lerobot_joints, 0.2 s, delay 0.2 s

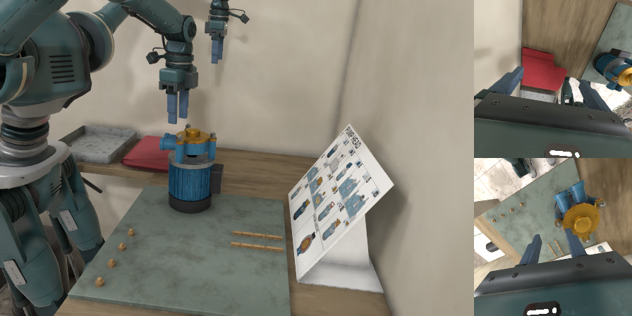R joints 128 15 -119 103 -56 68 85, 401 -28 295, 0 0 -100, 23 97 0, 47. L joints -25 129 31 92 125 -89 20, 440 373 396, 0 0 -100, 0 -100 0, 110. Torso joints 468. Base. Camera 602 -899 553, -5 93 -38, 99 8 8
{"right_j1.pos": 128.0, "right_j2.pos": 14.8, "right_j3.pos": -118.8, "right_j4.pos": 102.8, "right_j5.pos": -55.7, "right_j6.pos": 68.4, "right_j7.pos": 85.1, "right_grip.pos": 43, "left_j1.pos": -25.3, "left_j2.pos": 129.4, "left_j3.pos": 30.9, "left_j4.pos": 91.7, "left_j5.pos": 125.0, "left_j6.pos": -88.5, "left_j7.pos": 20.4, "left_grip.pos": 100, "t1.pos": 468.0, "forward.pos": 0.0, "left.pos": 0.0, "turn_left.pos": 0.0}

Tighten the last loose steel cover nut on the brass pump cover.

{"right_j1.pos": 135.7, "right_j2.pos": 30.0, "right_j3.pos": -119.5, "right_j4.pos": 113.0, "right_j5.pos": -54.6, "right_j6.pos": 74.5, "right_j7.pos": 81.0, "right_grip.pos": 46, "left_j1.pos": -25.2, "left_j2.pos": 129.4, "left_j3.pos": 30.9, "left_j4.pos": 91.6, "left_j5.pos": 125.0, "left_j6.pos": -88.7, "left_j7.pos": 20.3, "left_grip.pos": 100, "t1.pos": 466.6, "forward.pos": 0.2, "left.pos": 0.0, "turn_left.pos": 0.0}
